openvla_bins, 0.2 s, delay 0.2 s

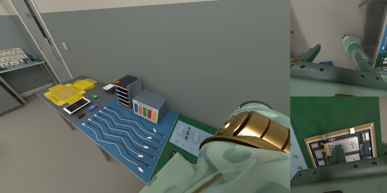R 393 516 502, 22 84 49, -53 52 -67, 0. L -489 357 145, 0 78 62, 79 -39 48, 110. Base. Camera 1657, 0 -78 -62

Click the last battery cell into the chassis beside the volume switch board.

128 132 131 128 127 127 0 128 128 128 128 128 128 255 128 128 128
